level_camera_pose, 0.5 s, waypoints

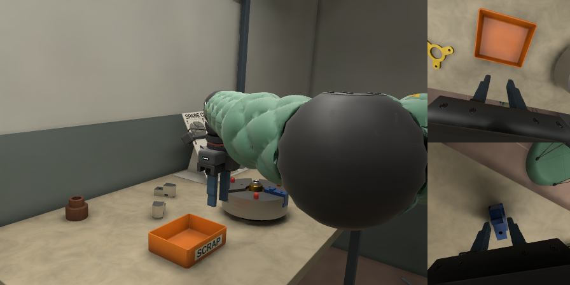R 557 406 1359, 0 100 0, 4 0 -100, 37. L 24 299 783, 0 100 0, 58 0 81, 36. Base. Camera 451, 1 21 98, 100 -5 0
R639602590500600500504500400037 L506575446500600500558500581036 B500500500

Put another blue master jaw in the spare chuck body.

R639599590500600500504500400000
